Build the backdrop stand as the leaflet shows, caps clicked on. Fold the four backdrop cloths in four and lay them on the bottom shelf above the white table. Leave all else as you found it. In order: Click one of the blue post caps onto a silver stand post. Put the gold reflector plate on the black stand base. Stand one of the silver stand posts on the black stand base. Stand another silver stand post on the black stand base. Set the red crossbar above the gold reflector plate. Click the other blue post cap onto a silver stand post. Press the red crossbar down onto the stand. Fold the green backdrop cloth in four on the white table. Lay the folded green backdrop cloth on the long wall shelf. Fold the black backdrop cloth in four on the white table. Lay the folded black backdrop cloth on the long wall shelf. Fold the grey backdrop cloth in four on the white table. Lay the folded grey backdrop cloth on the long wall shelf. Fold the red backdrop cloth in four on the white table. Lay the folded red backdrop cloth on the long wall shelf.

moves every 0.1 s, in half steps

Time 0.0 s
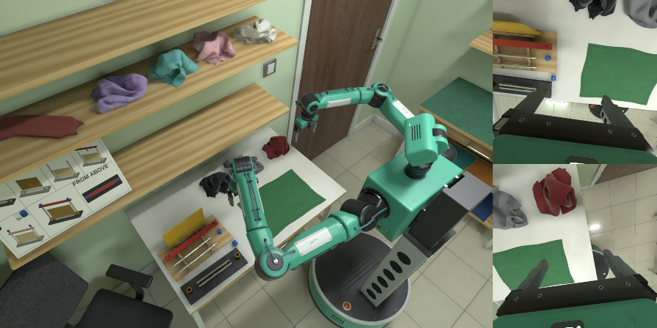C550 R574792544500600501583500556110e663748567 L496787444500600500582500558110e520757358

R502498498 L502498498
B499503500
B497512500
R502498498 L502498498 B495524500
B492536500
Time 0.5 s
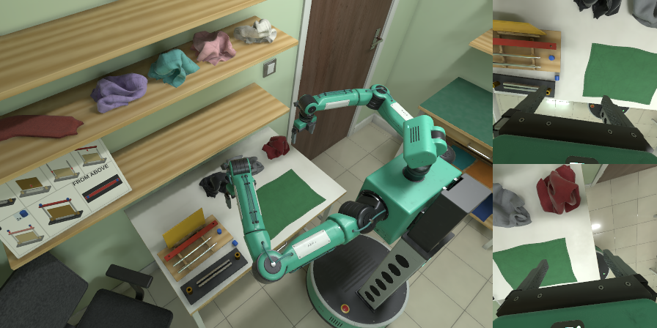C550 R570792539500600500583500556110e659748563 L492787439500600499582500558110e517757355

B490546501
B487554501
B486560501
B485564501
B486565501
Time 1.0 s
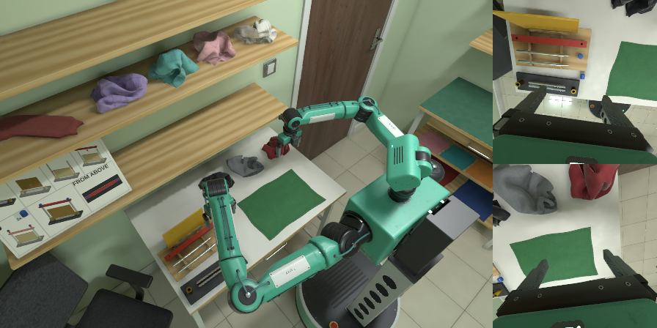C550 R550792518500600501582500557110e639748542 L473788418500600500581500558110e498757332

B486564501
B486561501
B487556501
B489547501
B492538501
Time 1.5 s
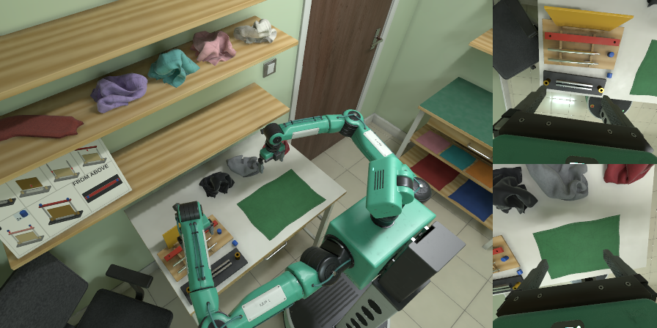C550 R527792493500600501582499557110e618748519 L451788392501600500581500558110e477757309

B494527500
B497515500
hold
hold
hold
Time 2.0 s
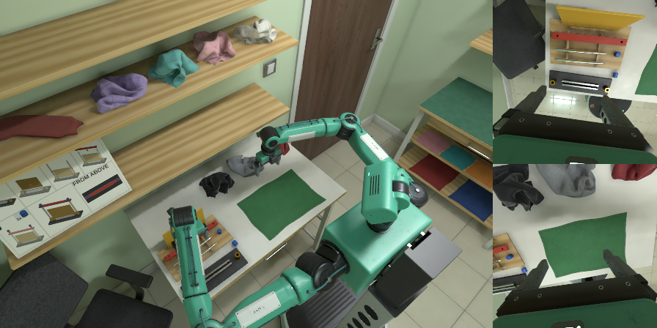C550 R524792490500600500582500557110e613748513 L447787389500600499581500558110e472757304

hold
hold
hold
hold
hold
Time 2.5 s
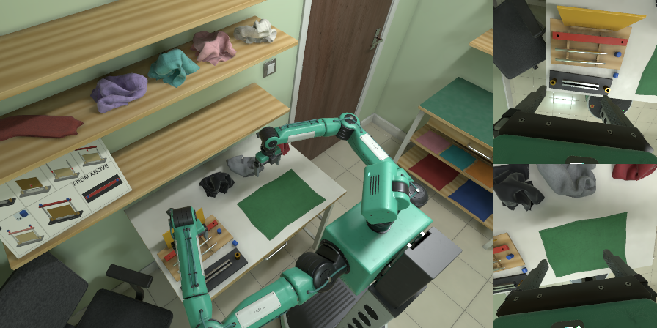C550 R524792489500600501582500557110e613748513 L447788389500600499581500558110e472757303

L504498503 B500500501
R502498498 L503498505 B500500502
L502498511500502500500 B500500505
L505496517500504500500 B500500508
L506496525500504500500 B500500511
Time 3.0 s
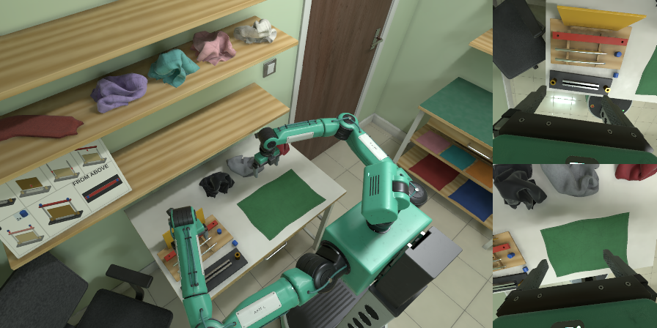C550 R522792487500600501581500558110e611748513 L447788389501600499581500558110e472755303

L506498532500504500500 B500500513
L506498536500506500500 B500500515
L505498540502508500500 B500500517
L506496544502508502500 B500500519
L508496548500508502500 B500500521
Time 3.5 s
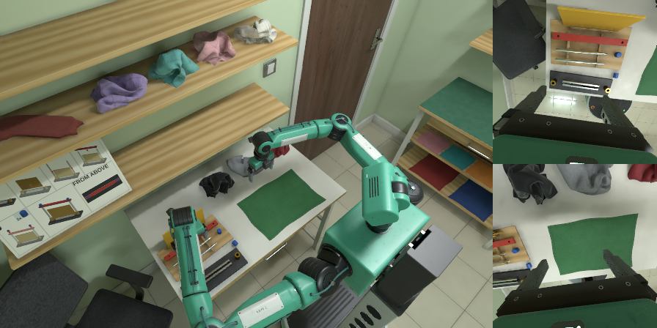C550 R516792482500600501578500563110e603748512 L447788389500600500581500558110e473748302

L509496550500508500500 B500500522
L509496552500508500500 B500500523
L508498554500508500500e485462548 B500500524
L510498557502510500500e487460548 B500500524
L508496556502510502500e487464548 B500500524
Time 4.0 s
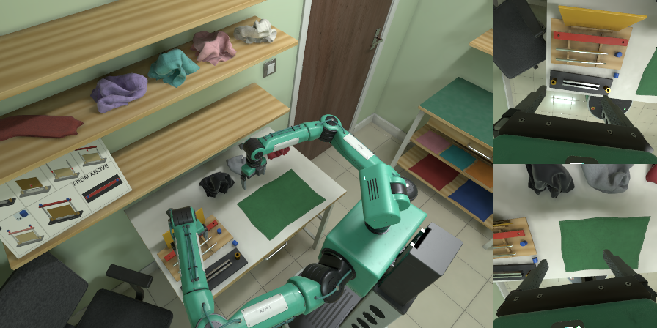C550 R506792472500600501572499570110e592748510 L447788388501600500581500558110e475739301

L508496554500510502500e484474552 B500500524
L508496554500508500500e485476550 B500500523
L507498552500508500500 B500500522
L508498548500508500500 B500500521
L508498544500508500500 B500500520
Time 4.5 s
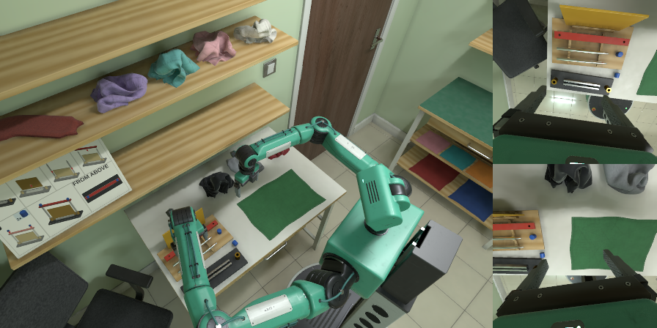C550 R500792463500600501566500575110e581748508 L447788388501600499581500559110e478733301

L507496542502508500500 B500500518
L507496538502506502500 B500500516
L506496532500504502500 B500500514
L506498525500504500500 B500500511
L505498519 B500500509
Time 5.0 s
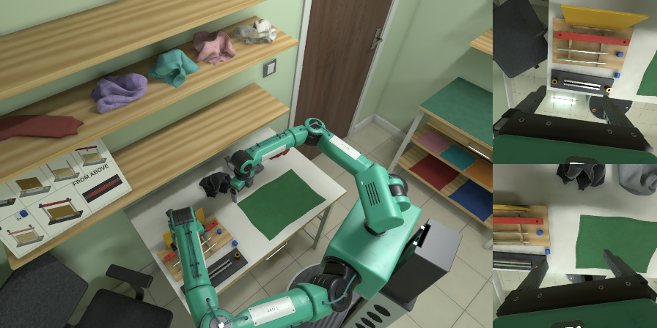C550 R495792456500600501562499579110e573748505 L447788388501600499581500559110e479730301

L504498513500502500500 B500500506
L503496509
hold
hold
L504498499
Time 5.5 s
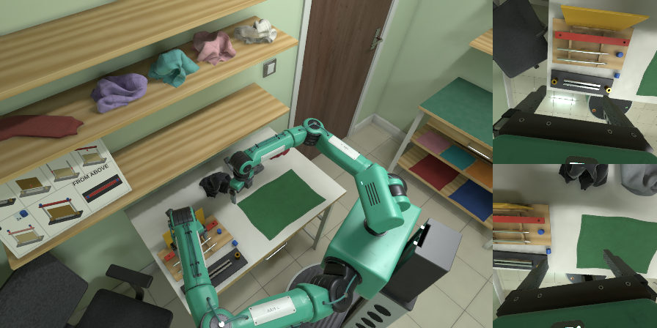C550 R494792455500600501561500579110e572748505 L447788388501600499581500559110e480730301

hold
hold
hold
R498512487503502505493
R492526474508504510480
R486544455515508517500
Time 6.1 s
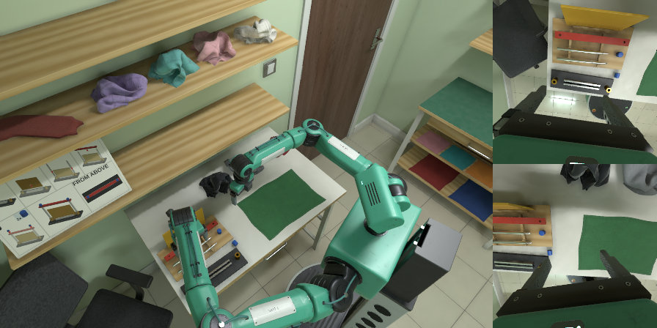C550 R493795453497600503562499578090e571749504 L447788388500600499581500559110e480730301

R479556445518510522487
R477562439520510524500
R479562439520510524487
R481562438520510524500e459512448
R484564440518508524492e457516443
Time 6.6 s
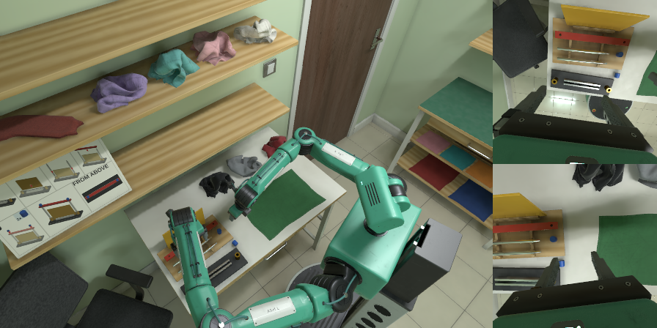C550 R487811437478595522570499572064e562752493 L447788388500600499581500559110e480730301

R492566442519506520500e461522444
R500568443517506517492e462526440
R504568444517506517500
R506564446515506517496
R506554456514504513500
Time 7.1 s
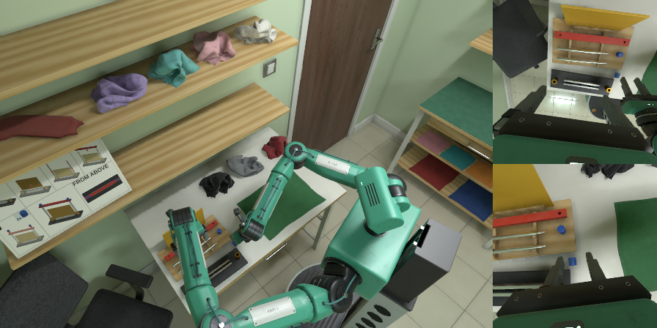C550 R486829422465585538574500568044e552758478 L447788388501600499581500559110e480730301

R506538469510502510500
R505518485
R503506494
hold
hold
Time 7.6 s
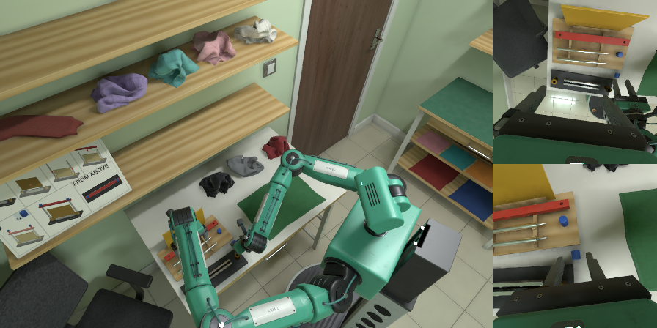C550 R486835418462582543574500567044e550762472 L447788388500600499581500559110e480730301

hold
hold
R504496501
R506496501
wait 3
R502504502
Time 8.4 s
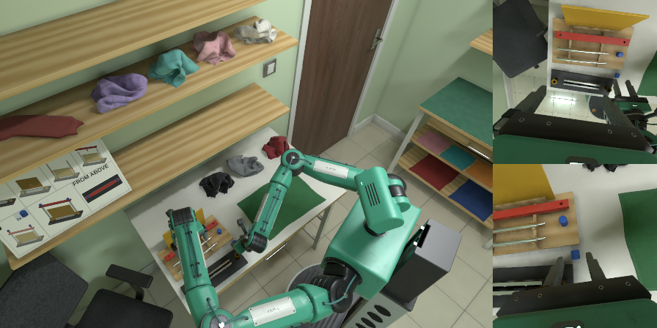C550 R486834418462582542574500567044e550761472 L447788388500600499581500559110e480730301

R499512504500500500497
R499522506
R497528506500500500496
R497530506e499516496
R497530506e499514496
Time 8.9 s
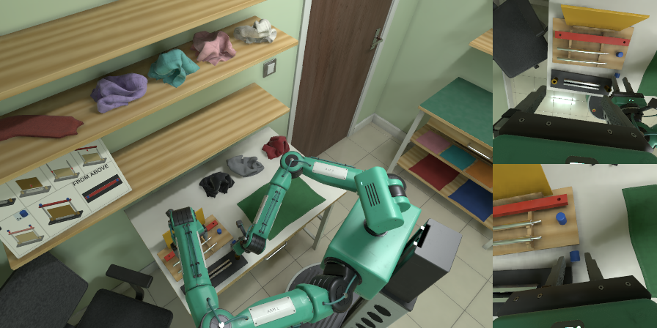C550 R485840419462582543574500567039e550765472 L447788388500600499581500559110e480730301

R499524504
R499516504
R500506502
hold
hold
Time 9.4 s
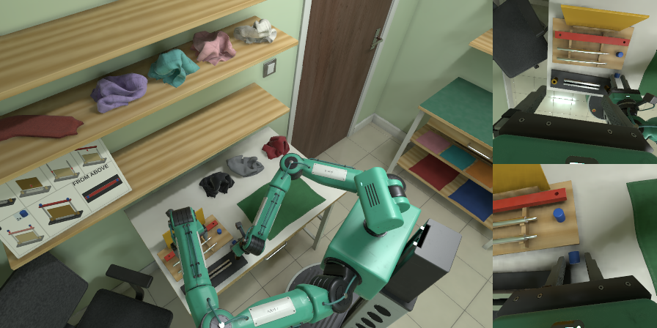C550 R485845420462582543574500567039e550767472 L447788388500600499581500559110e480730301

R504498501
R504498501500500500461
hold
R502498500
hold
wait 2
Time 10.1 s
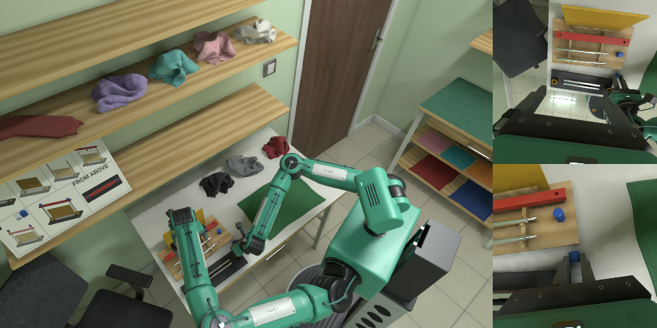C550 R485845420462582543574500567021e550767472 L447788388500600499581500559110e480730301

R502484500
R502466502
R501446504
R501436506e503462507
R505438507498502500500
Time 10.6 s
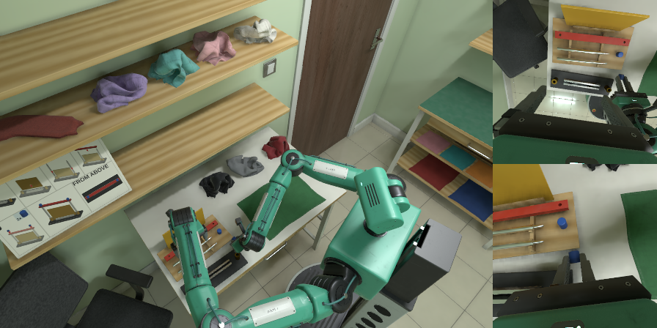C550 R484835421462582543574500567021e550762473 L447788388500600499581500559110e480730301

R509446508494504499500
R515460509484508497500
R519470509474514495500
R523478510470518495500
R525484509469518494500
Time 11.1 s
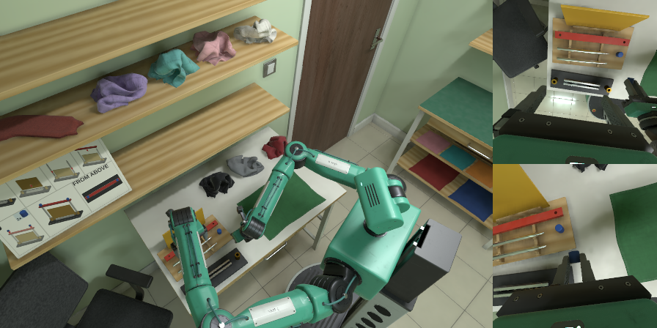C550 R488825423468589532580508559021e555759482 L447788388500600499581500559110e480730301

R525486509469516494500
R525486511467516494500e528520548
R526488511467518494500e532520548
R526486511469518494500
R527486509469516494500
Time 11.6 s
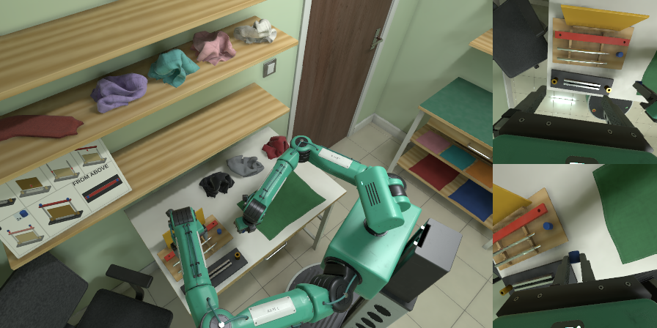C550 R494822426476597508589518542021e562764495 L447788388500600499581500559110e480730301

R525484509469516494500
R525486509467518494500
R525484511467518494500
R525484511469516494500
R523482508469516494500
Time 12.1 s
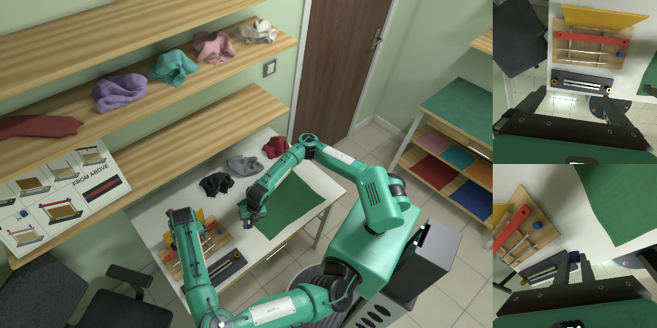C550 R500819428481597483595523522021e572772506 L447788388500600499581500559110e480730301

R523482508469516494500
R523482510467518494500
R525482511467518494500
R525482511469516494500e544528528
R523482508469516494500
